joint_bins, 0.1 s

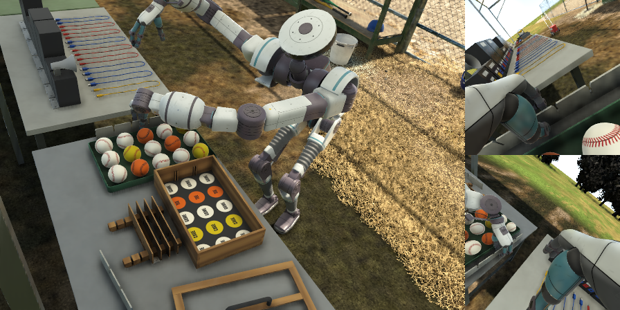R joints 96 103 -25 111 -84 84 -157, 533 -594 343, 1 0 -100, 99 -15 1, 119, tips 21 -14 152, 30 130 154, 6 130 155. L joints 124 -16 -86 46 117 -65 -55, 722 -450 42, -3 -8 -100, 34 94 -8, 18, tips 21 -39 153, 34 -77 154, 9 -78 154. Torso joints 259. Base. Camera 1653 760 1170, -62 -44 -65, -65 75 11

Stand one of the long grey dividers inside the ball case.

128 128 128 128 128 128 128 255 128 128 128 128 128 128 128 128 128 128 128 128 128 128 128 128 23 128 127 128 128 130 128 128 130 128 128 128 128 128
